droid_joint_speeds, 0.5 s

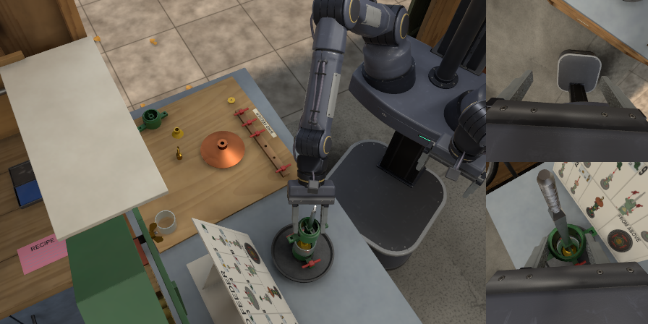R joints -8 51 2 82 -1 16 -34, 659 -36 173, 50 40 -77, 62 -78 0, 57. L joints -20 15 -3 102 -20 70 25, 413 162 301, 0 0 -100, 0 -100 0, 110. Torso joints 585. Base. Camera 1156 147 1306, -41 -33 -85, -62 78 0

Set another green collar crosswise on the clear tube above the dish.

[0.09, 0.17, 0.05, 0.00, -0.02, -0.16, -0.06, 0.57, 0.00, 0.00, 0.00, 0.00, 0.00, 0.00, 0.00, 0.00, 0.000, 0.000, 0.000, 0.000]
